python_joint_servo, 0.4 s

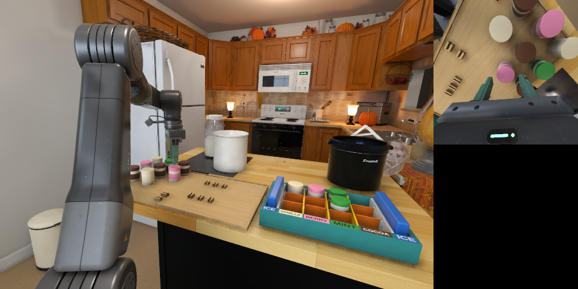R joints -59 31 67 0 83 73, 390 418 101, 0 0 -100, 24 97 0, 57. Torso joints 357. Base. Camera 66 -331 337, 56 80 -22, 82 -57 2
arm.servo_j([-1.025, 0.533, 1.162, 0.001, 1.442, 1.268])
arm.gripper.move(0.057)
torso.move(0.357)
base.move(0.000, 0.000, 0.000)

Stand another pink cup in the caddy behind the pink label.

arm.servo_j([-1.021, 0.531, 1.165, 0.002, 1.441, 1.264])
